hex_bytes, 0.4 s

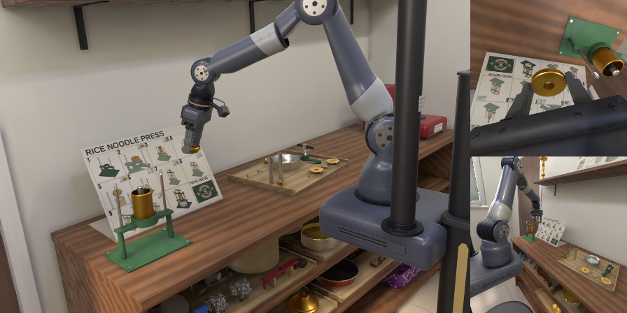R -150 333 1229, -28 96 9, -31 0 -95, 55. Base. Camera 597, -2 29 96, 100 7 0

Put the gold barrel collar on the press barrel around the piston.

55CCC191C7638195FD978800800800
